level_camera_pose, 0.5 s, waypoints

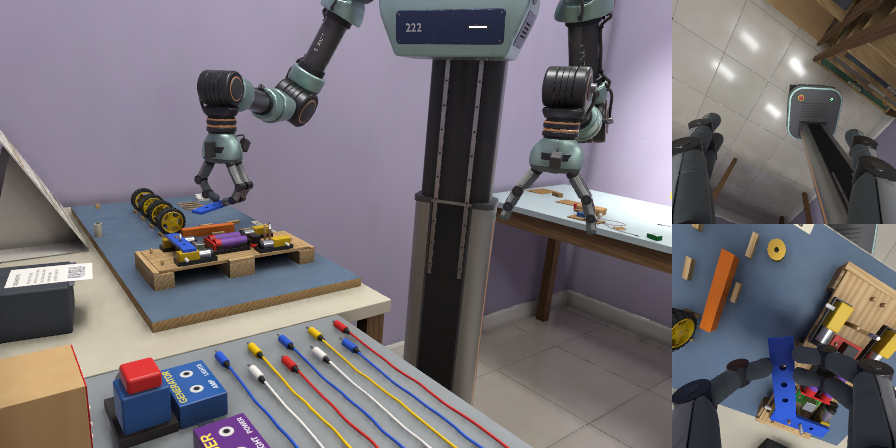R -227 259 1066, 0 100 0, 89 0 -45, 18, tips 0 -19 130, 12 16 131, -12 16 130. L 398 232 930, 0 100 0, -89 0 45, 126, tips 0 75 145, 12 -74 147, -12 -74 147. Base. Camera 379, 1 27 96, 100 -4 0
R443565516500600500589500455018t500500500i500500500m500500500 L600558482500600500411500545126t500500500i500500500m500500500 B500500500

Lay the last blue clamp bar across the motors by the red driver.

R462564513500600500592500540003t500503498i500496498m500498500
